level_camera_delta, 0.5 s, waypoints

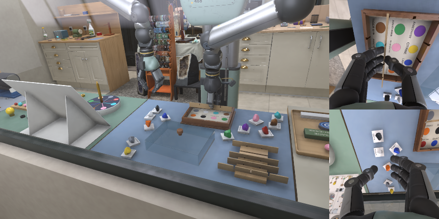R -94 347 916, -1 100 -1, 91 0 -41, 30, tips 0 -24 145, 23 23 147, 0 23 147, -23 23 147. L 181 450 896, 3 99 11, -41 11 -90, 0, tips 0 9 144, 23 -7 146, 0 -7 146, -23 -7 146. Base. Camera 1310, -4 45 89, 100 9 0

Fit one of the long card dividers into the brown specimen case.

R500500500500500500501t500500500i500500500m500500500r500500500 L501503500500500505500t500489495i500507497m500508497r500509496 B500500500
